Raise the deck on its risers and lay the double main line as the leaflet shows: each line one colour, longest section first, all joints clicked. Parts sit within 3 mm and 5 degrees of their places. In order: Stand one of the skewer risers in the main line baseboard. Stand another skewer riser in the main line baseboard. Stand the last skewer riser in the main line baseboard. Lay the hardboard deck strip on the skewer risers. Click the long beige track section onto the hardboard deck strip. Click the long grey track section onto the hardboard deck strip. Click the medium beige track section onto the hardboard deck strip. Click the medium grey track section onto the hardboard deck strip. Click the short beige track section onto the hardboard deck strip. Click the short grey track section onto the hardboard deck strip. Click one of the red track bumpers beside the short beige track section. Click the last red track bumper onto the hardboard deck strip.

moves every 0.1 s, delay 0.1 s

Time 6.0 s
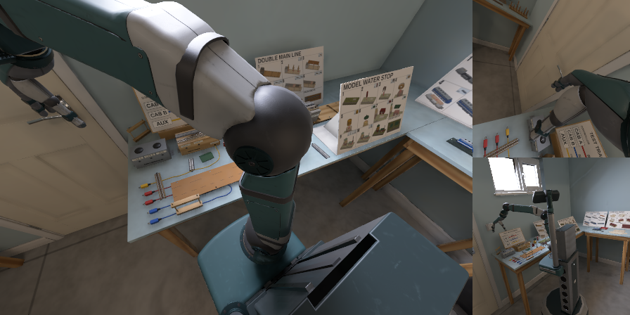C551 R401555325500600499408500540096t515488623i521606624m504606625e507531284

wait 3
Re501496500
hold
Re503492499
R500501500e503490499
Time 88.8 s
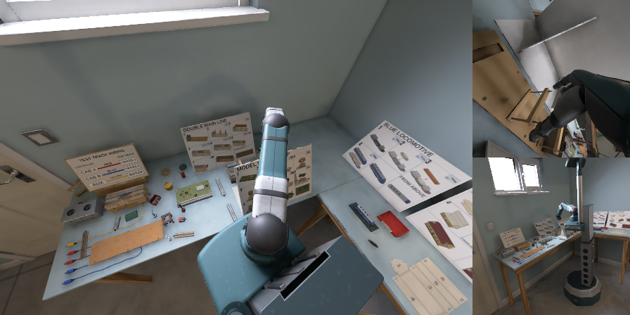C551 R539690401458590485534500406072t515488623i515606623m506544574e534595360

R498479501505494504500
R497481501506492506500
R496484502508489508500
R495487503509488508500
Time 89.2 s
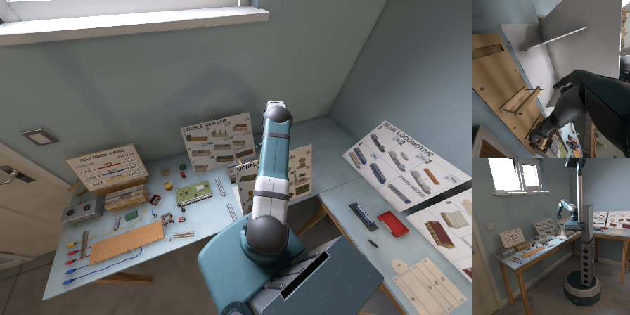C551 R538681402453588488542510410072t515488623i515606623m506544574e533586358

R495490503509487508500
R496493503509487508500
R496494503509486508500
R495495503509486507500
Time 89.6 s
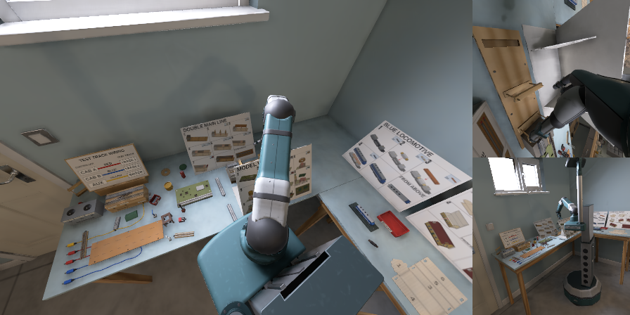C551 R536677403445583490556528422072t515488623i515606623m506544574e533578354

R495496503509486506500
R495496504509486506500
R495497503509486506500
R495498503509485505500
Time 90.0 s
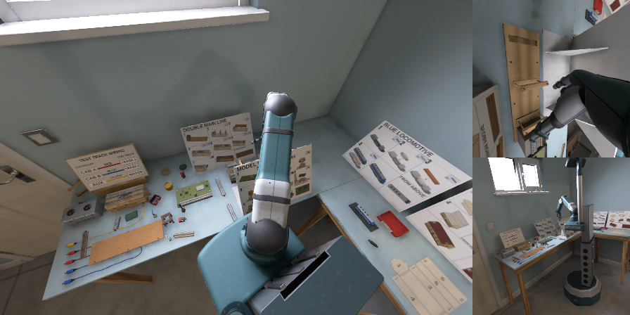C551 R533675405439578488568545443072t515488623i515606623m506544574e531571351

R495498503509485505500
R495498503509485505500
R495498503509485504500
R494498504508485504500
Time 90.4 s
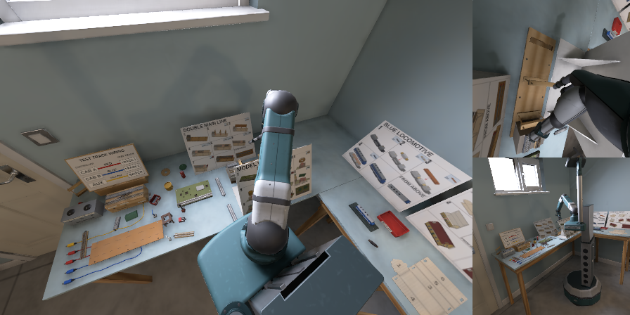C551 R531674406437576484575556466072t515488623i515606623m506544574e530567348

R494499503508485503500
R495499503508485503500
R495499503508484503500
R495499503508484502500
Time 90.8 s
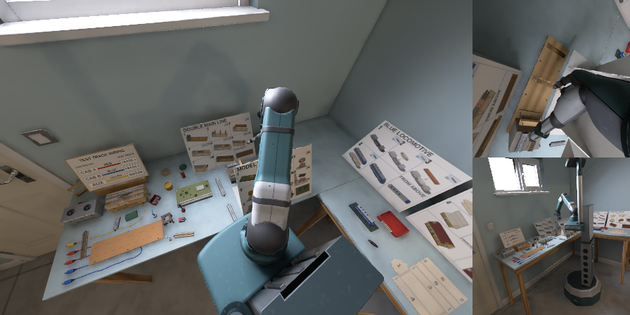C551 R529674407437575479578562487072t515488623i515606623m506544574e529564347

R494499504508484502500
R494499503508484501500
R494499503508485501500
R495499502507486501500
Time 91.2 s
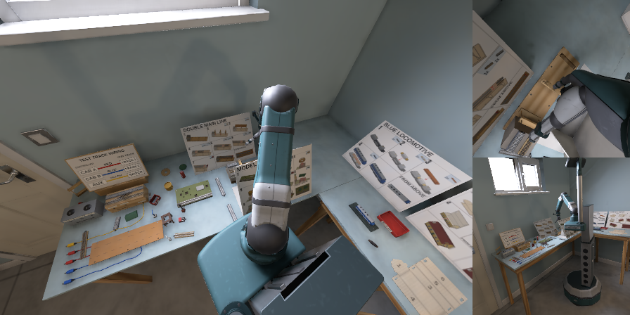C551 R526673408441576474576564513072t515488623i515606623m506544574e528562345

R495500502506487500500
R496500502505489500500
R497500502504492500500
R497500501503493500500
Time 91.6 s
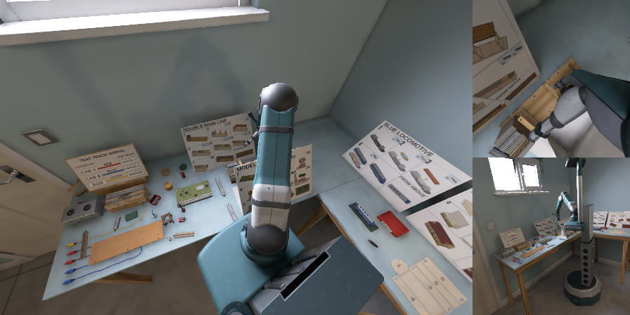C551 R525673409445578470571562532072t515488623i515606623m506544574e526560343

R498500500502496500500
hold
hold
hold
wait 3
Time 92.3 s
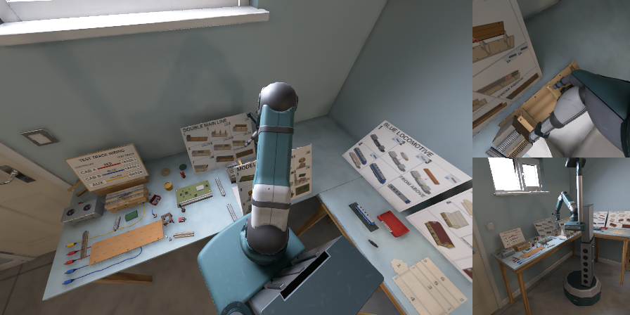C551 R524673409447579469570561537072t515488623i515606623m506544574e526559343

B500500502
B499500507
B499500515
B498500522
B497500529
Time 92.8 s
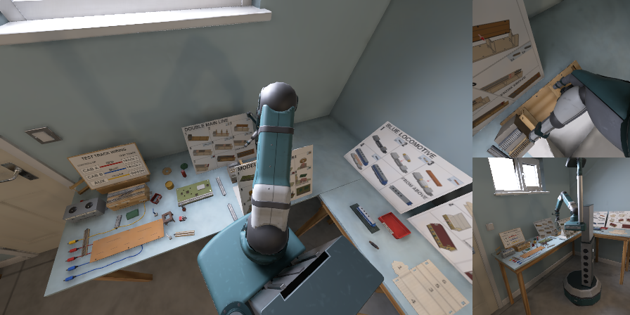C551 R524673409447579469570561537072t515488623i515606623m506544574e526559343

R499500500 B496500536
B496500542
B496500548
B495500554
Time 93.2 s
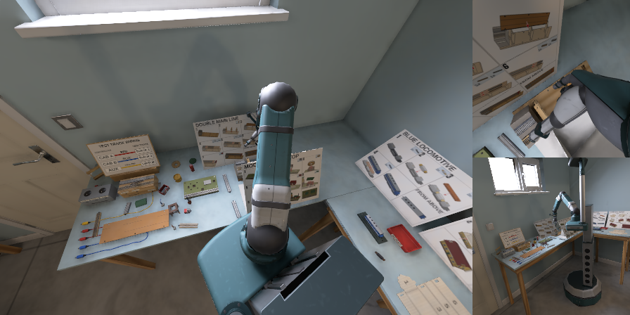C551 R524673409447579469570561537072t515488623i515606623m506544574e524559343

R499500500 B495500559
B494500564
B494500569
B493499573
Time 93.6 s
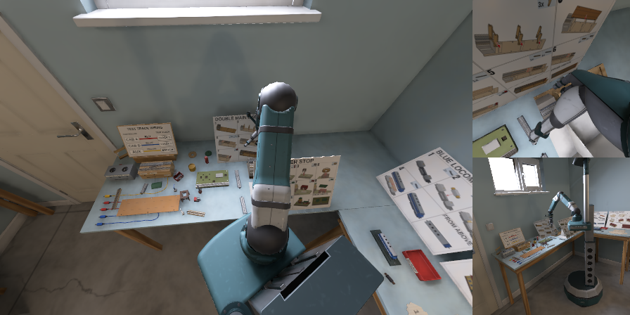C551 R524673409447579469570561537072t515488623i515606623m506544574e526559343

B493499576
B492499579
B492499581
B492499584
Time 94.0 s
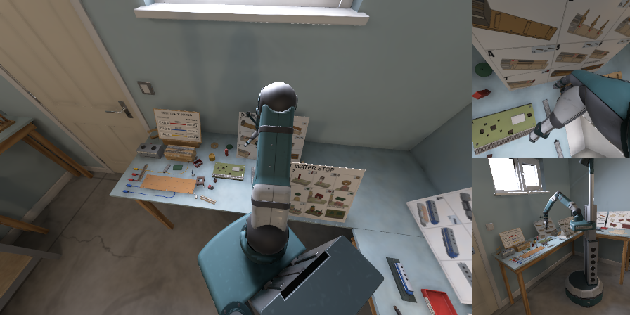C551 R524674409447579469570561537072t515488623i515606623m506544574e524559342

B493499585
R499499500 B492499586
B492499586
B492499586
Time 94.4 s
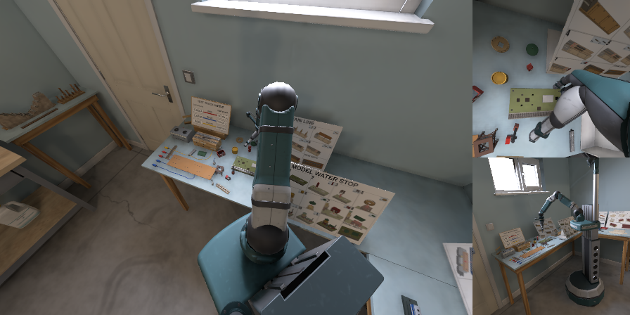C551 R524673409447579469570561537072t515488623i515606623m506544574e526559342

B492499585
B492499583
B493499581
R501500500 B493499578
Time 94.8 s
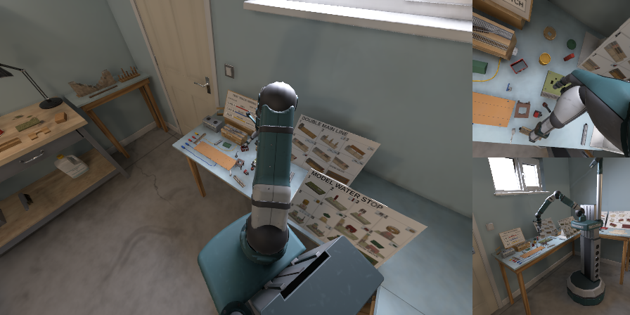C551 R523673409447579469570561537072t515488623i515606623m506544574e526559343

B493499575
B493499572
B494499568
B495499562
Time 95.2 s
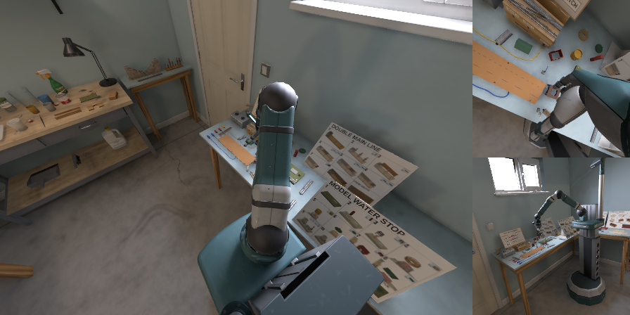C551 R524673409447579469570561537072t515488623i515606623m506544574e524559342

B495499557
B495499552
R501500500 B496499546
B497499539
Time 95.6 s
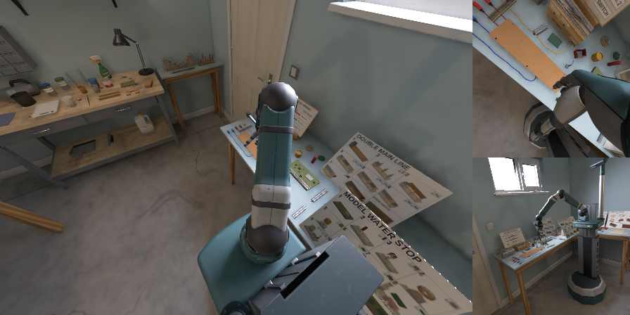C551 R524673409447579469570561537072t515488623i515606623m506544574e525559343

B497499533
R501500500 B497499527
B498499520
B499499513
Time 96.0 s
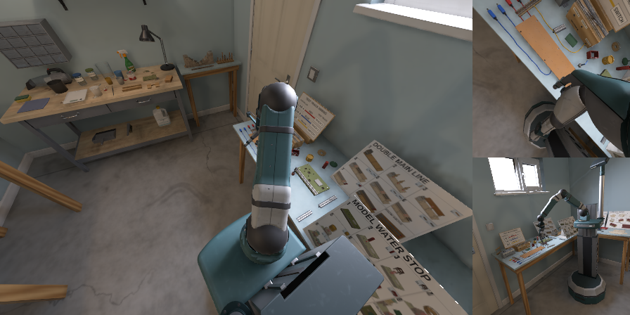C551 R524673409447579469570561537072t515488623i515606623m506544574e525559343

B500500506
hold
R501500500
hold
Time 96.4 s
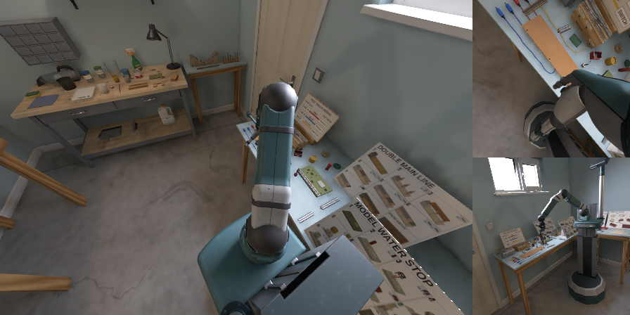C551 R524673409447579469570561537072t515488623i515606623m506544574e526559343

hold
hold
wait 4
B503500500
B509500500
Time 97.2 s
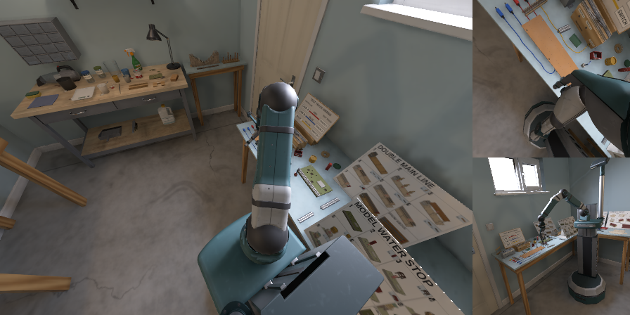C551 R524673409447579469570561537072t515488623i515606623m506544574e526559343

B517500500
B525500501
B532500502
B538500503
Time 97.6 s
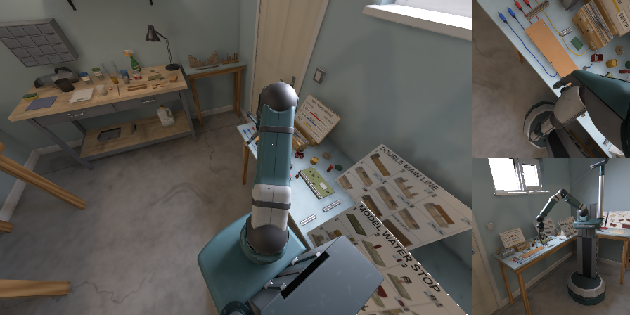C551 R524673410447579469570561537072t515488623i515606623m506544574e525559345

B544500502
B550500501
B555501500
B560501500
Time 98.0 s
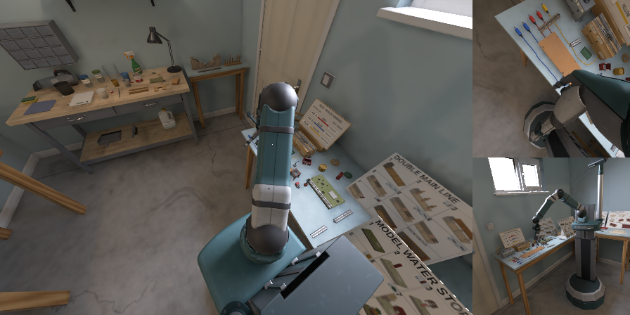C551 R524673410447579469570561537072t515488623i515606623m506544574e526559343

B564500499
B568500497
B570500498
B572500498
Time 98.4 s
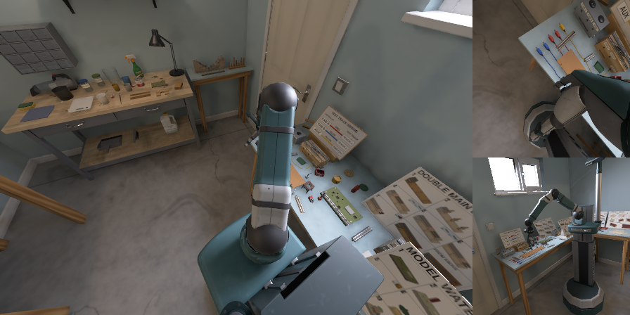C551 R524673410447579469570561537072t515488623i515606623m506544574e524559346

B573500498
B574500498
B573500497
B572500497
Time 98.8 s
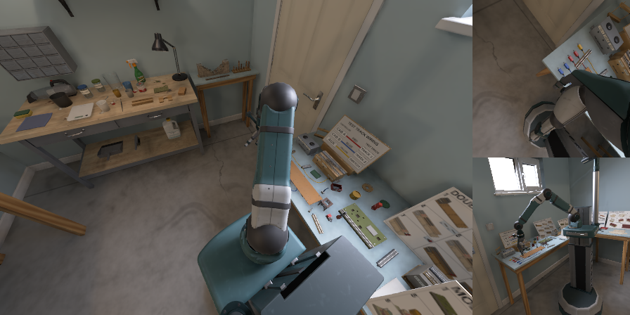C551 R524673409447579469570561537072t515488623i515606623m506544574e526559343

B570500497
B567500498
B564500498
B560500498
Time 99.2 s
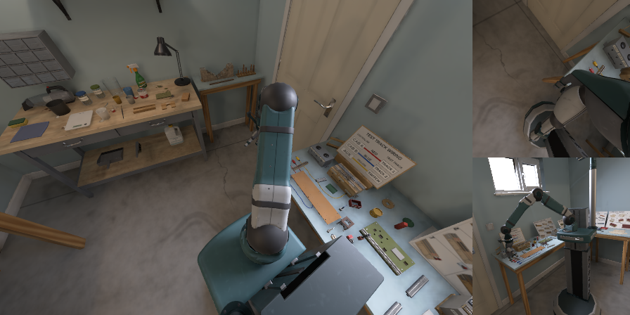C551 R524673409447579469570561537072t515488623i515606623m506544574e526559342

B555500498
B550500498
B544500498
B538500499
